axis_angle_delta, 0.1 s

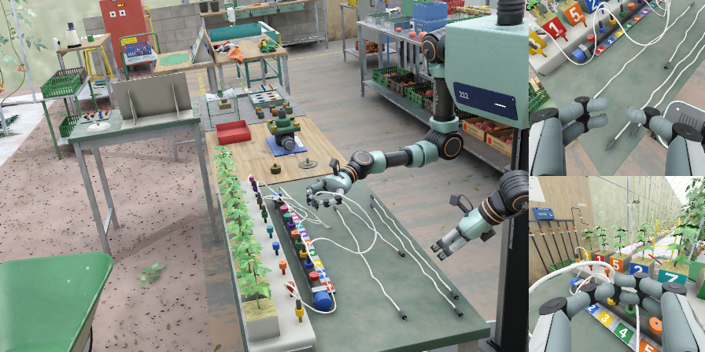R 586 -139 164, 90 43 -13, 43 -90 0, 2, tips 0 -11 129, 12 6 131, -12 10 131. L 429 211 140, 46 -50 -74, -85 -49 -20, 20, tips 0 19 129, 12 -18 131, -12 -18 130. Base. Camera 1129 1082 843, -29 -87 -40, -92 36 -12

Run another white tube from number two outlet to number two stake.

right position: 5.1 0.7 0.1; rotation: 0.15 -0.96 -0.24 2.1; gripper: 0.0; thumb: 0.0 1.6 -1.1; index: 0.0 -1.5 -0.9; middle: 0.0 -1.4 -0.8
left position: 0.1 0.0 0.0; rotation: -0.61 0.79 0.04 0.1; gripper: 2.0; thumb: 0.0 0.1 0.0; index: 0.0 -0.1 0.1; middle: 0.0 0.0 0.0
base: 0.0 0.0 0.0
